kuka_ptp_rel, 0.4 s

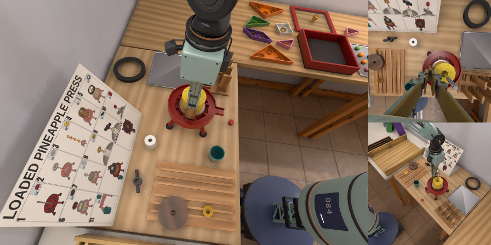R joints 20 31 105 0 44 -14, 718 -247 201, -1 0 -100, -10 -100 0, 9. Torso joints 146. Base. Camera 746 74 680, -2 -45 -89, -99 -12 8

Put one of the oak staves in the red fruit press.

PTP_REL {A1 0.00, A2 0.91, A3 0.68, A4 0.00, A5 -1.60, A6 0.00}
GRIP(0.0)
